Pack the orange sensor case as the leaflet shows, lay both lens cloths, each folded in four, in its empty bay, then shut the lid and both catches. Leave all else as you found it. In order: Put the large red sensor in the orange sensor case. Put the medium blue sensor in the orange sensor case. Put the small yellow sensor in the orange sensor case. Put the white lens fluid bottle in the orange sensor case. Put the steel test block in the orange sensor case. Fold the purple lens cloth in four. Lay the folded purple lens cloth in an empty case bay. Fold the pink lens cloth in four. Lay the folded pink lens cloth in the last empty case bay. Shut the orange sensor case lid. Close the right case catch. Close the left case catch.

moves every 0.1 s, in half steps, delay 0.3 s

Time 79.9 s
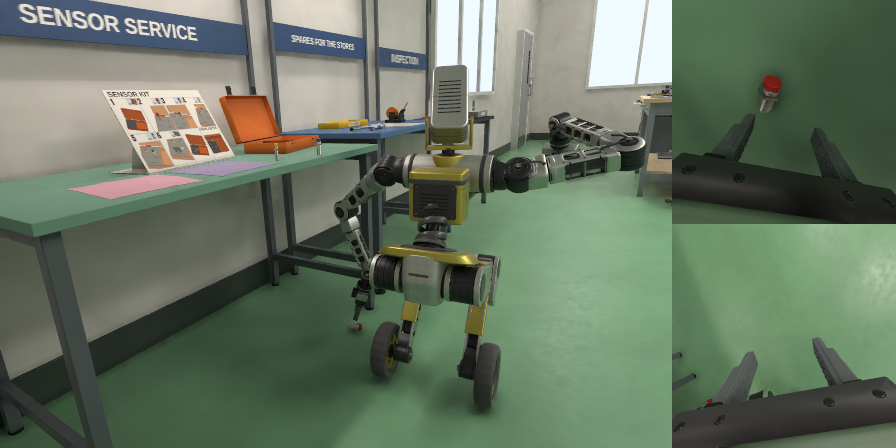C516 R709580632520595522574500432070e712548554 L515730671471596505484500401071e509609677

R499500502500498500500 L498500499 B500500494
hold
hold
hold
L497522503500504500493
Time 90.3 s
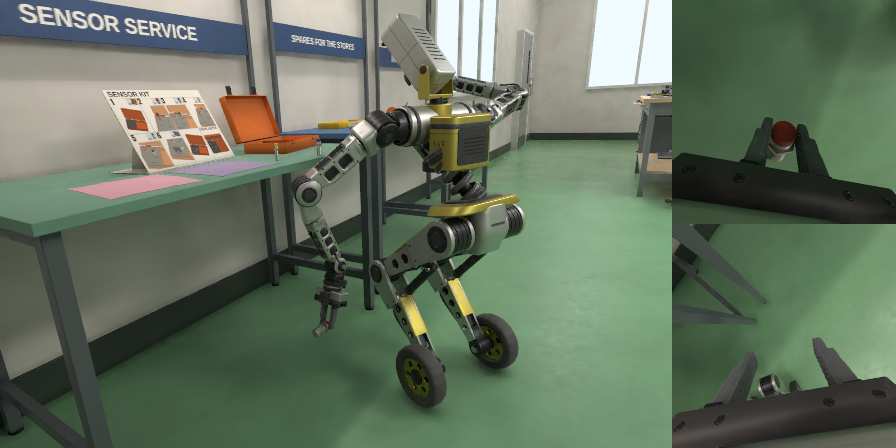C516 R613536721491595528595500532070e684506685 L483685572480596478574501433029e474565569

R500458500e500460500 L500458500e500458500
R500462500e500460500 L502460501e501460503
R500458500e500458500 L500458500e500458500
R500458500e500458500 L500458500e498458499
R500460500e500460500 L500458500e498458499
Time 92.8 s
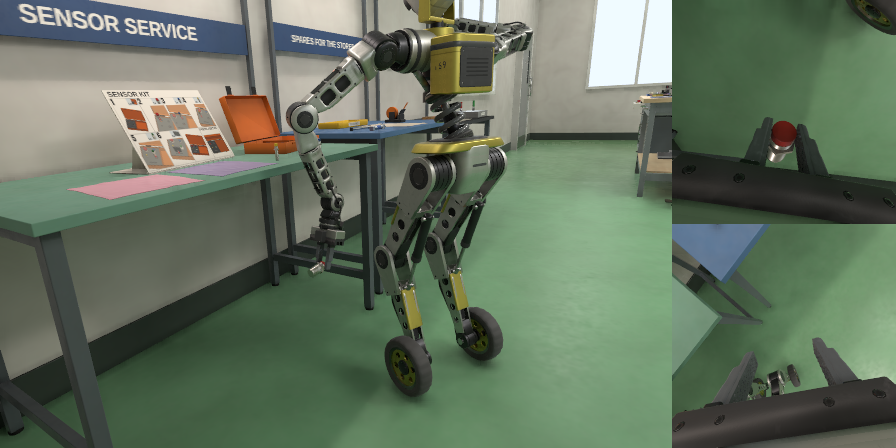C516 R613482721491595528595500532070e684450685 L483631572480596478574500433029e475510570

hold
hold
hold
L507472494500496496500
L514442488500492489500
L516414483501488483500
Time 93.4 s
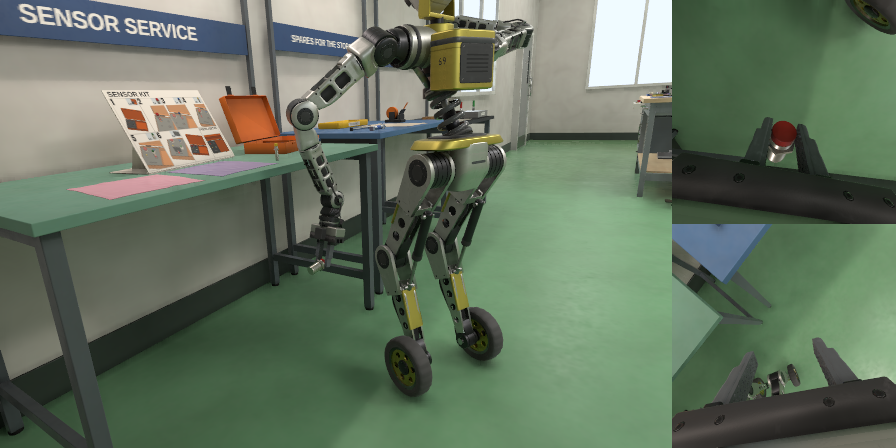C516 R613481721491595528595500532070e684448685 L483629572480596478574500433029e475508570

L518396483502484479500
L519386486499482480500
L516382493499480480500
L510382502499480482500
L505382509500480485500
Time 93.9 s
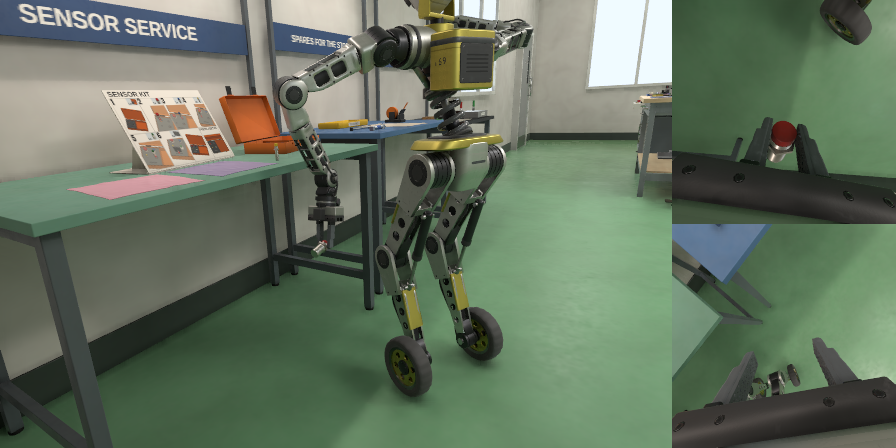C516 R613481721491595528595500532070e684448685 L487609568495597478580491441029e468493561

L500384515499480487500
L495386524498478488500
L491388533500478489500
L486390540499478491500e535456452
L480394548500476494500
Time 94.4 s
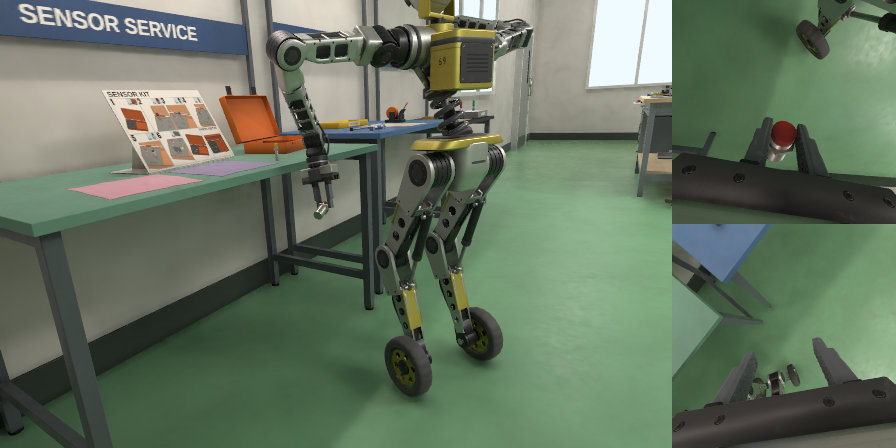C516 R613481721491595528595500532070e684448685 L489577570512597478588479457029e469467544

L474400557500476496500
L470404563502476496500
L465410570503476497500
L460416576503476499500
L457422582504478500500
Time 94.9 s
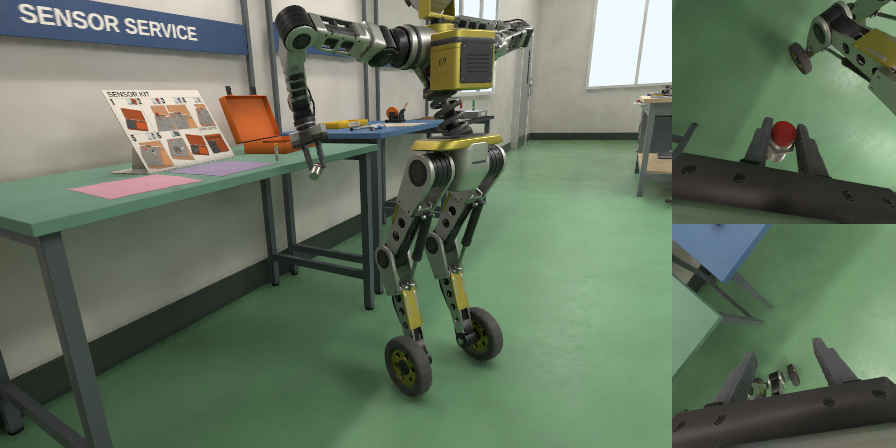C516 R613481721491595528595500532070e684448685 L484549583523596482593474476029e477456533

L455428587508478501500
L452434590509478504500
L450442594511478505500
L448448600513478505500
L445454601517480507500
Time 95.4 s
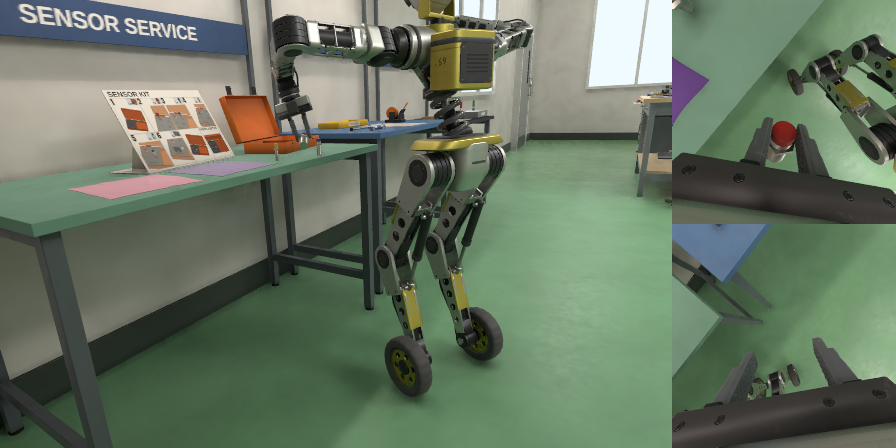C516 R613480721491595528595500532070e684448685 L473528604525596493596474495029e473459538

L445460603518482509500
L441468606521482511500
L440472607523482512500e478510563
L438478608527482513500e483506562
L437482610530482517500e486506559
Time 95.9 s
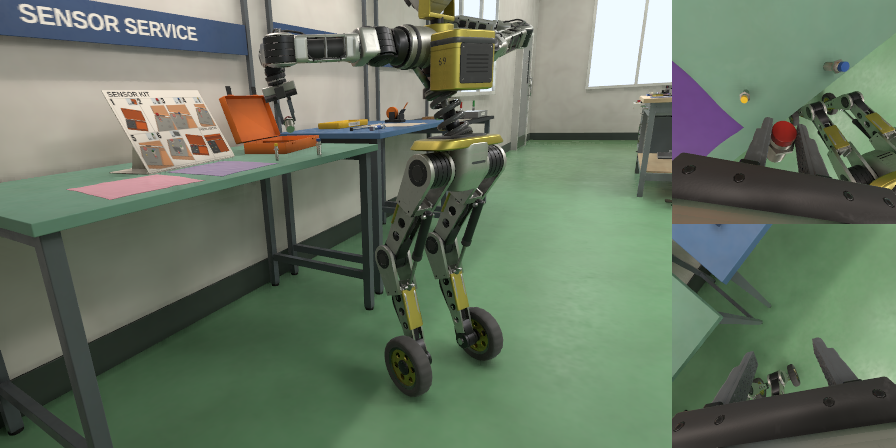C516 R613480721491595528595500532070e684448685 L459515631520597511597479510029e465465553

L436490612533482520500e490510554
L436494612535484521500e494508547
L434498611539484521500e496516546
L434500611542484524500e498522547
L434506611546484525500e501526546
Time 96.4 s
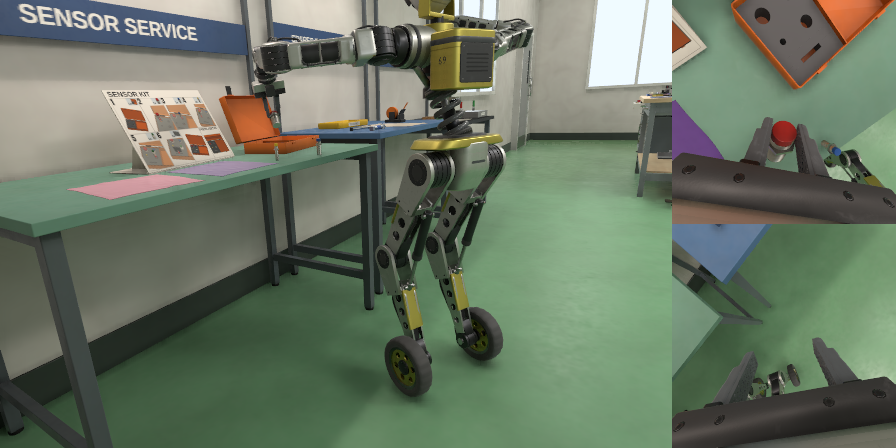C516 R613480721491595528595500532070e684447685 L443510661503592538597488522029e461468570

L434508611549484527500e503530545
L436514608551486528500
L439518600551486530500
L458534569538490522500
L479548535521496513500
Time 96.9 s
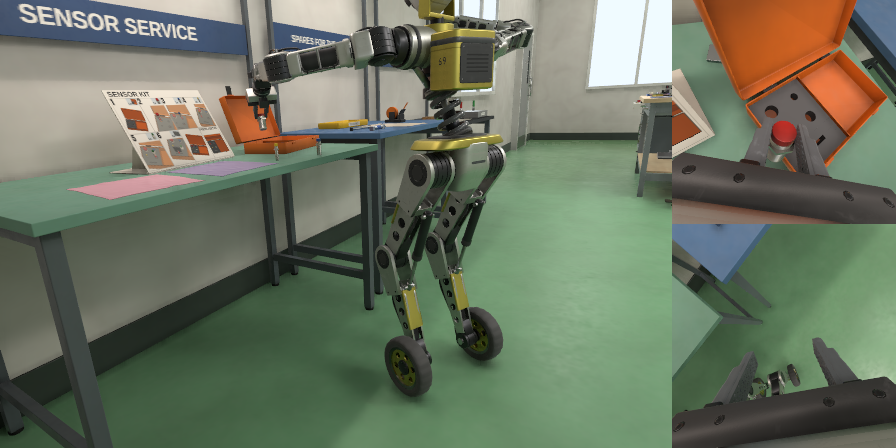C516 R613481721491595528595500532070e684448685 L428511688481572567595495532029e460474583

L491546511508498506500
L497534501503500503500
L501518498
hold
L500502500
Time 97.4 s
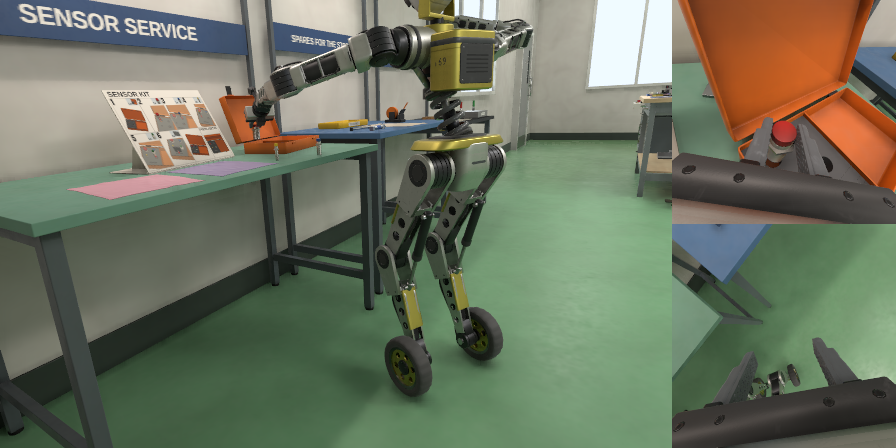C516 R613480721491595528595500532070e684448685 L418521705467547582593500538029e464484593

L500500500
L500500500
L498502499
L498508499
L498512499
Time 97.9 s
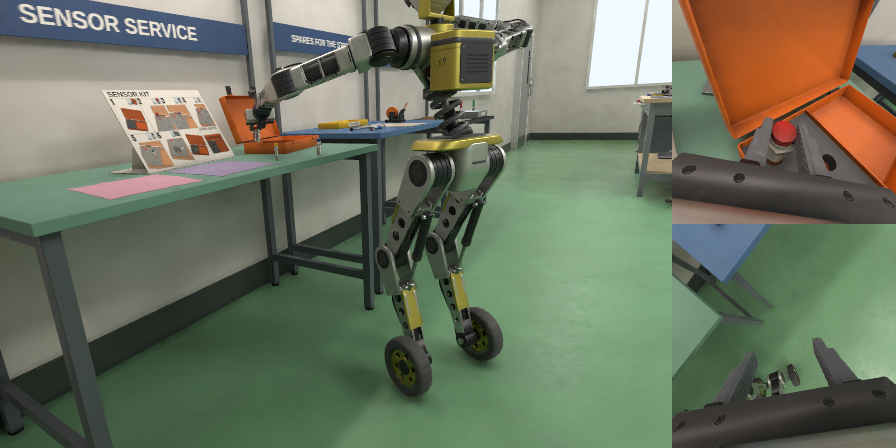C516 R613481721491595528595500532070e684448685 L418523704467546582593500538029e464485594

L499512497
L499510497
L498510499
L500510500
L500512500
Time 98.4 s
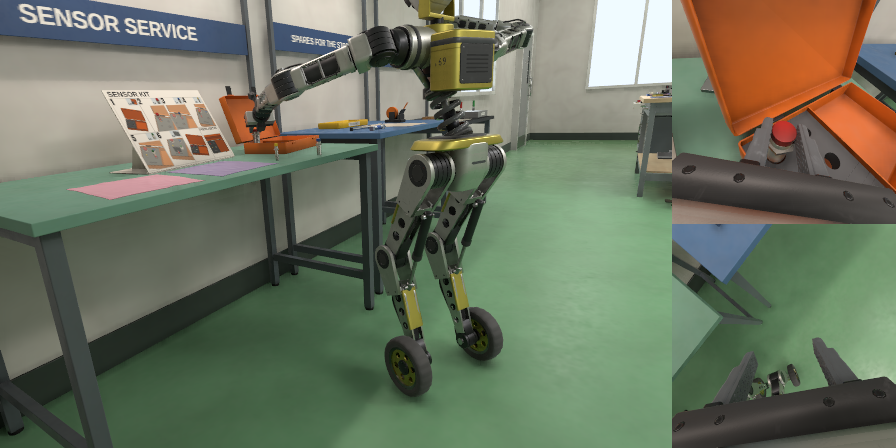C516 R613481721491595528595500532070e684448685 L418525704467546582593500538029e464486594

L500512500
L500516500
L501522498
L499502502500500500500
L500502500498500499500
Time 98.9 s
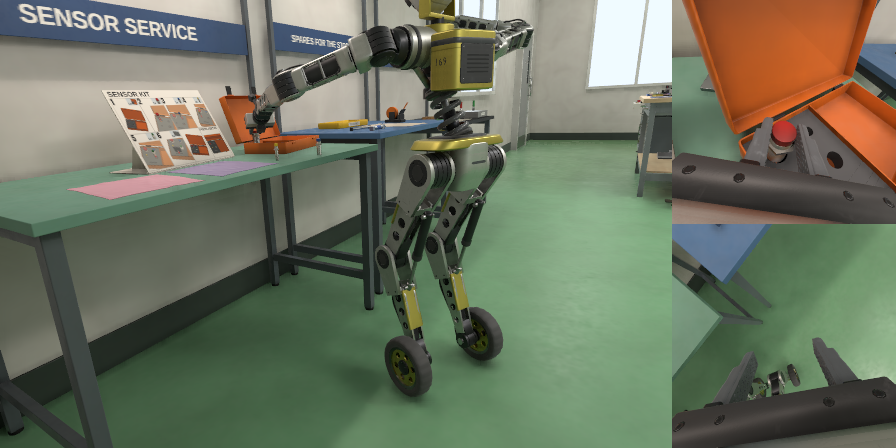C516 R613480721491595528595500532070e684448685 L418527704466545582593501538029e465487595

hold
hold
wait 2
L500502500499500497500
L500504500
L503506499497500497500
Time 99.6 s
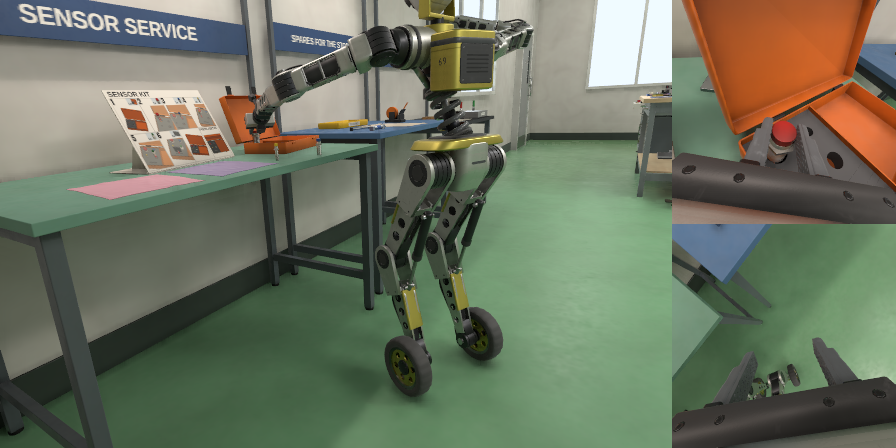C516 R613481721491595528595500532070e684448685 L418527704466545583593501538029e465487594

L503508499
hold
L503510499
L502510501
hold
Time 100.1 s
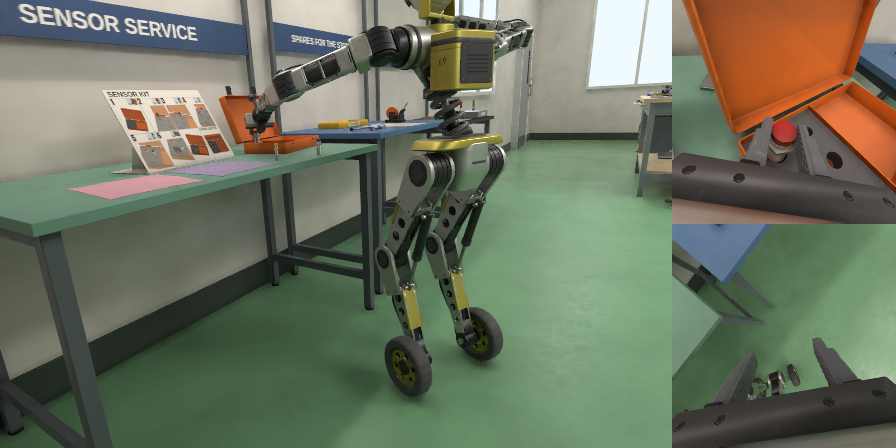C516 R613480721491595528595500532070e684448685 L418527704467546582593500538029e465487595

L503510499
L503510497
L501510498
hold
L498510499
hold
L499510502
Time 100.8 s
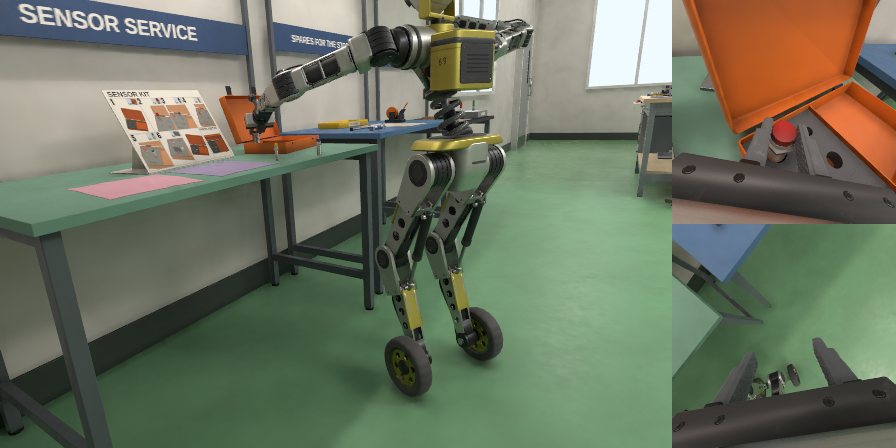C516 R613480721491595528595500532070e684448685 L418527704467546582593500537029e465487594

hold
L501510503
hold
L503510503
L506510502
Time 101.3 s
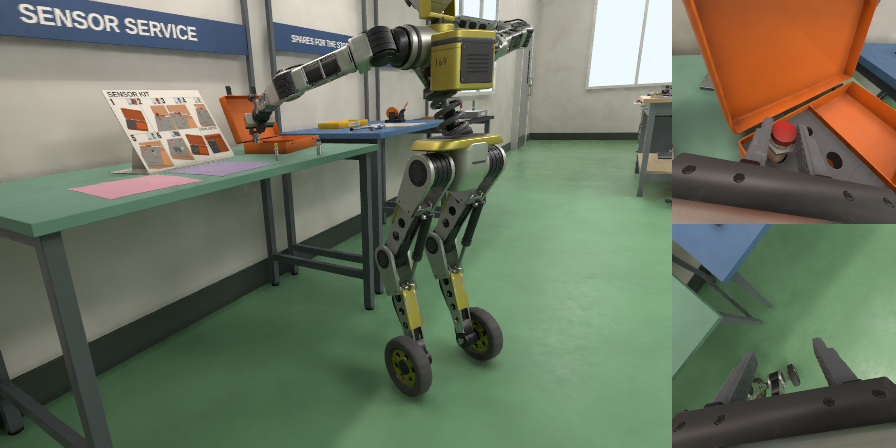C516 R613480721491595528595500532070e684448685 L418527704467547582593499538029e465487595

L506508500
L505508498
L507508499
L506510496
L501508498
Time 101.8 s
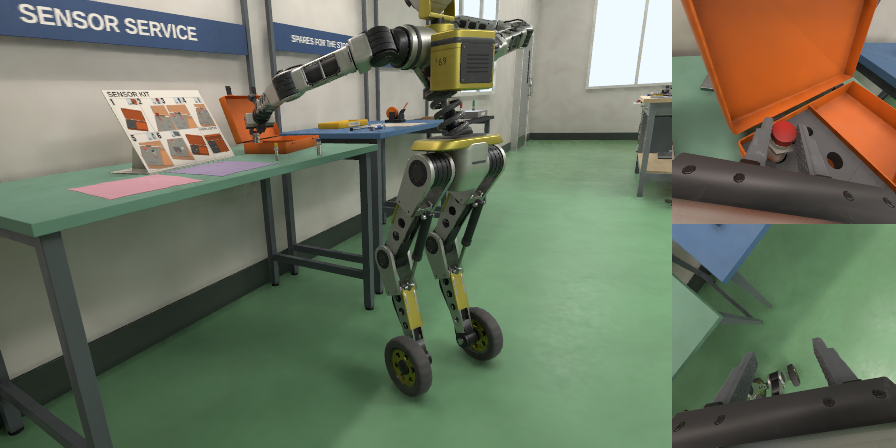C516 R613480721491595528595500532070e684448685 L418527704466546582593500538029e465487595

L499508497
L498506499
hold
L498502499
L500506500
